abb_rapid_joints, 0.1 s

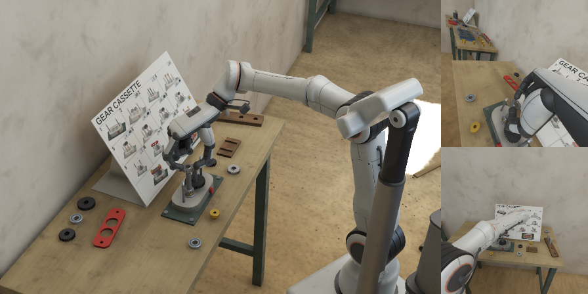R joints -10 9 96 25 86 -99, 519 274 127, -20 22 -95, 29 95 16, 14, tips 25 42 154, 25 90 157, 9 64 89, -14 61 79, -31 60 72. Torso joints 325. Base. Camera -624 947 1246, 65 -44 -62, -57 -82 -1
MoveAbsJ [-9.8,8.8,96.3,25.5,85.7,-99.5], vmax, fine, tool0;
g_MoveTo 13.8;
Set_thumb [25.0,41.9,154.2];
Set_index [24.5,90.2,156.7];
Set_middle [9.1,64.0,89.0];
Set_ring [-14.1,61.0,79.4];
Set_little [-31.3,59.7,71.9];
Set_torso [325.1];
Set_base [0.0,0.0,0.0];

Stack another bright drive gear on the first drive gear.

MoveAbsJ [-9.6,8.8,97.0,26.5,85.0,-100.1], vmax, fine, tool0;
g_MoveTo 0.0;
Set_thumb [25.4,55.9,148.3];
Set_index [27.0,75.7,149.7];
Set_middle [9.1,63.8,89.0];
Set_ring [-14.3,61.3,79.3];
Set_little [-30.8,59.7,71.9];
